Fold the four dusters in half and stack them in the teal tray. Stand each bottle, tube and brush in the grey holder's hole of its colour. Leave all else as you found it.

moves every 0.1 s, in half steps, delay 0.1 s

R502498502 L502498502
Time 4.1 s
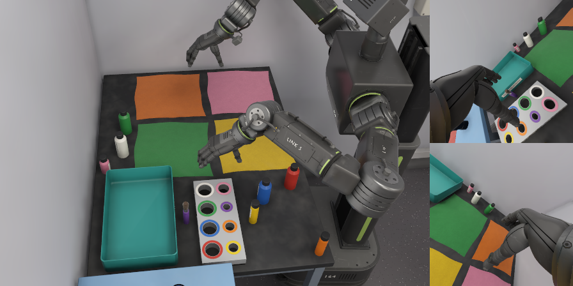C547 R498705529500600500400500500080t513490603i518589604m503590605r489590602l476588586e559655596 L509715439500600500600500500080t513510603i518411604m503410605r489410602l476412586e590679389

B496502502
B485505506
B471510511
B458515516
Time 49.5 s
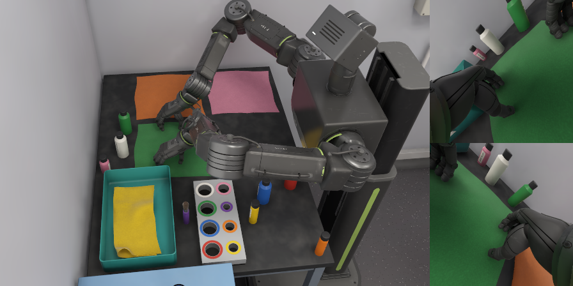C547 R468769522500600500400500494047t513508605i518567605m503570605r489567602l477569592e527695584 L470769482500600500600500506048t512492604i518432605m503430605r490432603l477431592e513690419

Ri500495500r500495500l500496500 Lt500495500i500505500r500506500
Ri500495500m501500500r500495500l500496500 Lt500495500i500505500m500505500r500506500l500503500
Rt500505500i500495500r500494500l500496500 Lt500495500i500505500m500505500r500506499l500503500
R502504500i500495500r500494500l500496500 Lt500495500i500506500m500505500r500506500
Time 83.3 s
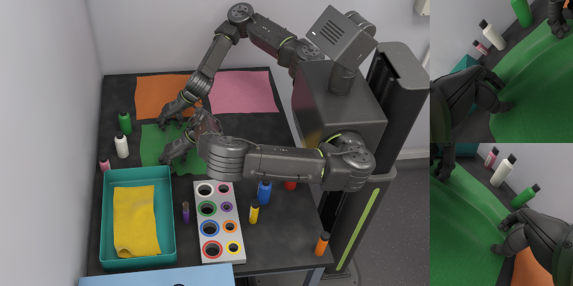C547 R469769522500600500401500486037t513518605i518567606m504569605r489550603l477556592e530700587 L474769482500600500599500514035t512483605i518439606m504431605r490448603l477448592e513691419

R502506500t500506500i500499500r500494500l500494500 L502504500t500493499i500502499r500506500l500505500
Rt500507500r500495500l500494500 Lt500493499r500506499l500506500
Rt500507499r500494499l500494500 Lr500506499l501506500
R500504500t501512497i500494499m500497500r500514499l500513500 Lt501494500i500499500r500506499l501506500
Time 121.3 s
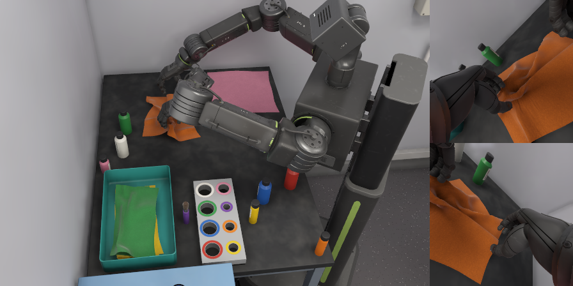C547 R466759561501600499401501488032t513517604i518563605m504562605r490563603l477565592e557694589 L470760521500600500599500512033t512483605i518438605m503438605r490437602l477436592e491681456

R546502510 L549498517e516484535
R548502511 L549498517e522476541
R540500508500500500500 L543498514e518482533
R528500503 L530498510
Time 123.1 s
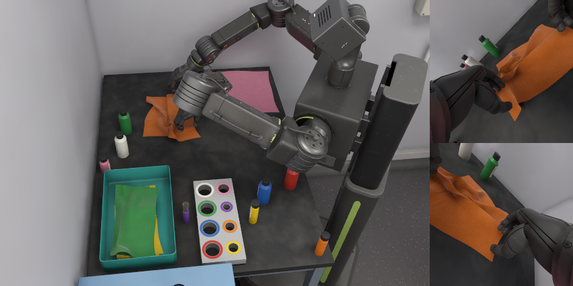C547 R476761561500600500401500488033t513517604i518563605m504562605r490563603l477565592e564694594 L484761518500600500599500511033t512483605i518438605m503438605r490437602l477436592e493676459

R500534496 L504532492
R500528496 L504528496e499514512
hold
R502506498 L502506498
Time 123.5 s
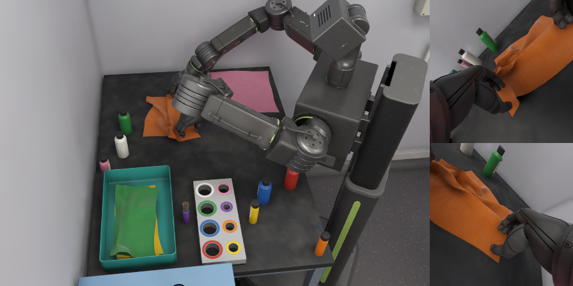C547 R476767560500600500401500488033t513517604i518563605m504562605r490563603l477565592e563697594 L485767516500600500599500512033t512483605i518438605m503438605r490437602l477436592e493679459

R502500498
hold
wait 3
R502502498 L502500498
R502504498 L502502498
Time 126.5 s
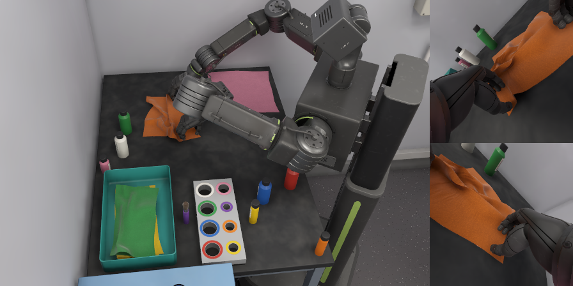C547 R476769560499600500401499488032t513517605i517562605m503562605r490562603l477563592e562698593 L485769516500600500599500512032t512484604i518439605m503438605r490439602l477437592e492680461

Rt500507500i500494500m500500499r500494499l500495500 Lt500495500i500505500m500501500r500505500l500505500
R502506500t500508499m500501500r500494500l500495500 Lt500495500i500505500r500505500l500505500
Rt500502499i500495500l500495500 Lt500495500i500505500r500505500l500505500
Ri500494500r500495500l500494500 Lt500494500i500505500m500501500r500505500l500505500
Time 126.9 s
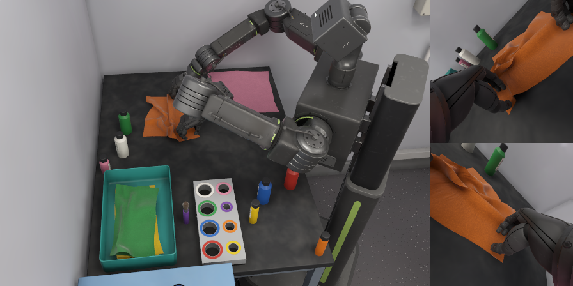C547 R476769560500600500401500488025t513519605i517555606m503560605r489554602l476557592e562698593 L485769516500600500599500512026t512481605i518445605m503438605r490446602l477444592e493680461

Ri500494500r500495500l500494500 L500504498t500493500i500505500r500505500l500505500
Ri500493500r500495500l501494500 Lt501497499i500505500r500505500l500505500
Ri500492499r500495500l501494500 Li500505500r500505500l500505500
Rt500507499i500494498m500499500r500500499l500499500 L500504498i500506500r500505500l500506500
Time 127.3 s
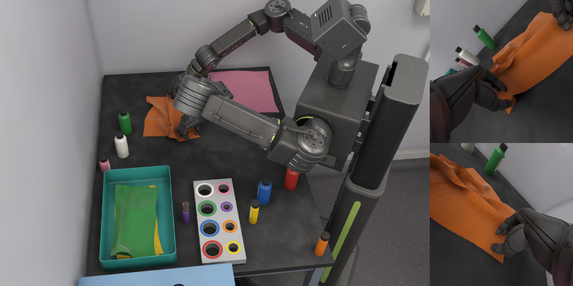C547 R475769560499600500401499488022t513520604i518550606m503559605r489548602l477550592e562698593 L486769516500600500599500512022t512480605i518451605m503438606r490452602l477450592e492680461

R504508498t502522493i499486494m500494498r500501500 Li500506500r500505500l500506500
Rt504533486i499480490m500490497r500501500l500501500 Li500507499r500505500l501506500
Rt504530484i499481490m500490497 Lt500499500i500508498r500505500
Rt504522488i499484492m500492498r500498500l500498500 Lt501486497i499510496m500504499r500497500l500496500
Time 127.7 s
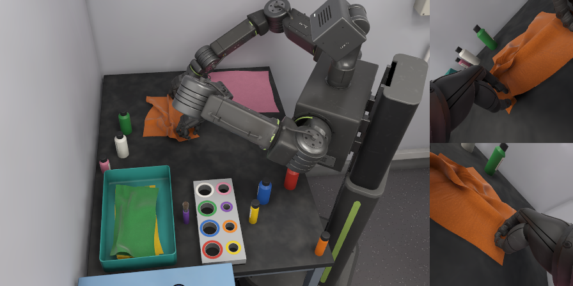C547 R475770560499600500401499488000t513536600i517542603m503554603r489547602l477549592e562699593 L485769516500600500599500512017t513478604i518455606m503440605r490458602l476457592e492680460

R502498498500500500500t501488506i501503502m500503503r500498500l500497500 L502500500t503473490i498514494m501509498
Rt501492506i501499502m500501504r500495500l500494500 Lt505465482i498516491m501512496
R502500496t502495505i500498501m500500503r500495500l500494500 L500498498t505471484i498517491m500511497r500499500l500499500
Rt501503502i500497500m500496501r500495500l500495499 Lt506475486i497519489m500507498r500503500l500503500
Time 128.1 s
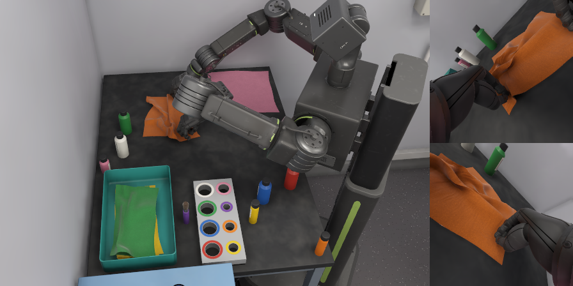C547 R476770560499600500401499488001t511533603i518542605m503550605r489544602l476545592e562698593 L485769516500600500599500512000t511464601i518461604m504447603r490455602l476454592e493680461

Rt501505501i500496499m500495500r500496500 Lt506482490m500505499r500504500
Rt501507500m500494500 Lt507482490m500505499r500504500l501504500
Rt502507499m500494500 Lt507482489m500506498r500503500
Rm500494499 Lt503513506i501491503m500497502r500499500l500499500
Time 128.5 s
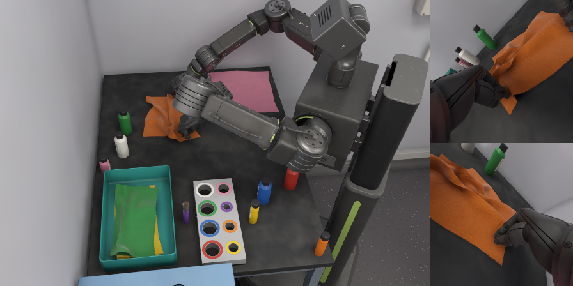C547 R476769560499600500401499488000t510534606i518541605m503546606r489539602l476540591e562698593 L485769516500600500599500512000t510456598i517468602m503451603r489459602l476457592e492680460

R502502500t502502499i499502501m500498499r500505500l500504500 L502498500t502517507i502482503m500499502r500491500l499491500
R502496500t502494499i500508501m500505499r500509500l500510501 L500492498t502521506i502480503m500493502r499484500l499484500
R504488500t502486499i500512500m501513499r499517502l500513501 L500484498t503522504i502479503m500489501r500481501l500484500
R502478498t502480497i500515500m501517500r500517500l500515500 L498476498t502519501i500479501m500486500r500482500l500483500
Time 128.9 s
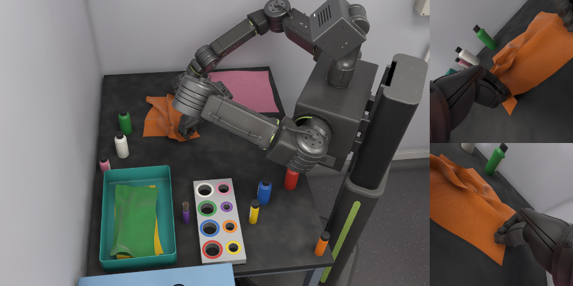C547 R475769560500600500401500488000t511535605i518544606m503544605r489543602l476544591e562698593 L485769516500600500599500512006t510469604i518453604m503448605r489451602l476450592e492680460

R500472498t500482499i499518500m500517500r501516499l500516500 L496472498t501518500i499480500m500485500r501483500l499482500
R500472498t500483500i499519500m500517500r501515499l501518500 L496474498t501514500i498485500m500486500r500486499l500485499
R500478498500500498500t500486501i500516500m500515500r500512500l500515500 L496480496i499492500l501492499
Rr500511500l501509499 L500488498l502497499
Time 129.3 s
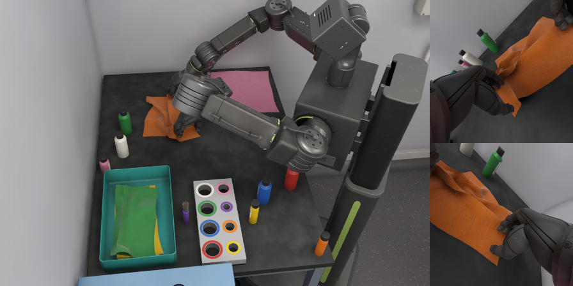C547 R475765560499600500401499488039t513513604i517565606m504565605r490564602l476565592e563696594 L484765516500600500599500512050t512492605i518429606m503430606r490429603l475426592e493677459

Rm500504500r500507500 L500494498
Rl501502500
Rl500501500
R502498498
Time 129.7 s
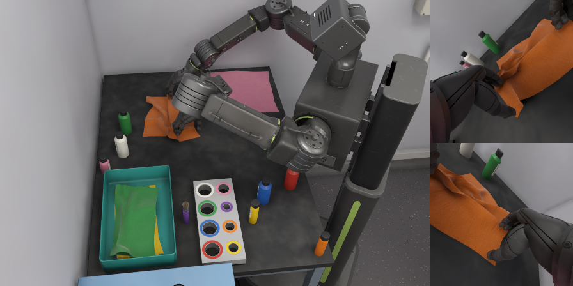C547 R475764560501600500401500488058t513504604i518574606m504574605r490575602l477575591e563695594 L484763516500600500599500512057t513496605i518426606m503425606r489425602l477423591e493677458

Rl500501500
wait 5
R500498498
hold
hold
hold
L500498498
R498500498 L498498498 B499499500
R492500496 L492498496 B497497500
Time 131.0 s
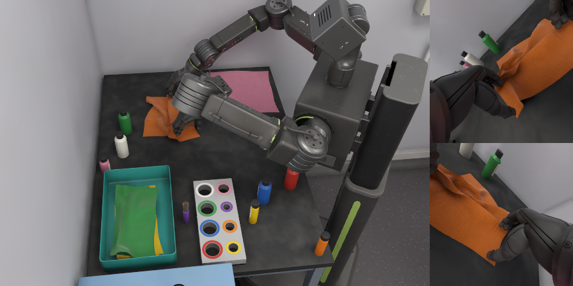C547 R475764560500600500401500488058t513504604i518574606m504574605r490575602l477576591e563695594 L484763516500600500599500512057t513496605i518426606m503425606r489425602l477423591e493677458

R486498495 L486498495 B494496500
R482496493 L482498495 B492494500
R476498491 L476498493 B491493500
R472498491 L472500491 B490492500
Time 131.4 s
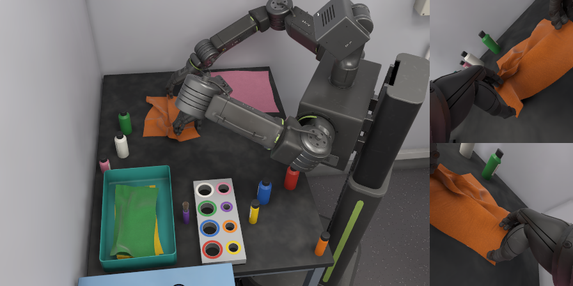C547 R475764560501600500401501488058t513504604i518574606m504574605r490575602l477576591e563696593 L484763516500600500599500512057t513496605i518426606m503425606r489425602l477423591e495677457

R468500492 L468500490 B488491500
R466498490 L466500490e497500488 B488490500
R468498490 L466498490 B488490500
R468498490 L466498490 B488491500
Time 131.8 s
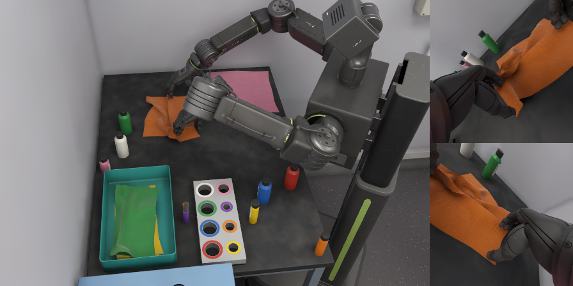C547 R476764560501600500401501488058t513504604i518574606m504574605r490575602l477576591e565697591 L485763516500600500599500512057t513496605i518426606m503425606r489425602l477423591e500677456

R468500490 L466498490 B489491500
R470498490 L472498491 B490492500
R474498493 L474500493 B491493500
R480498493 L480500495 B493495500
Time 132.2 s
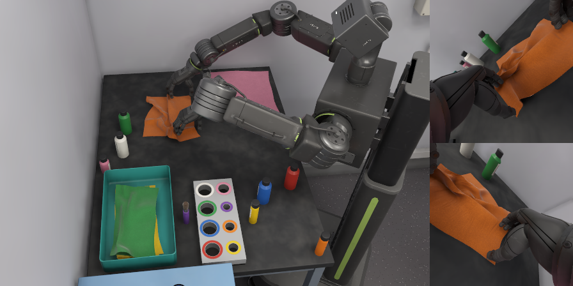C547 R476764560501600500401501488058t513504604i518574606m504574605r490575602l477576591e566698588 L485763516500600500599500512057t513496605i518426606m503425606r489425602l477423591e505677455

R486498495 L486498495 B495496500
R490500495 L490498495 B497497500
hold
hold
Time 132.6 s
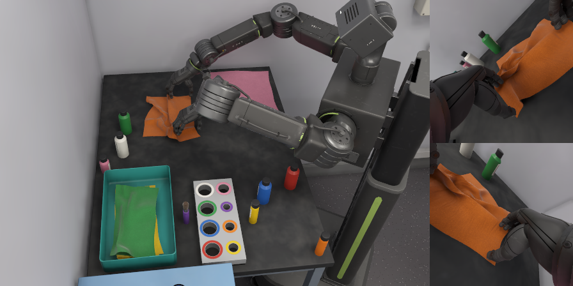C547 R475764560501600500401501488058t513504604i518574606m504574605r490575602l477576591e567699586 L484763516500600500599500512057t513496605i518426606m503425606r489425602l477423591e507678455

hold
hold
hold
R502502498500500498500 L502502500500500498500
R502506498500500496500 L502508500500500496500
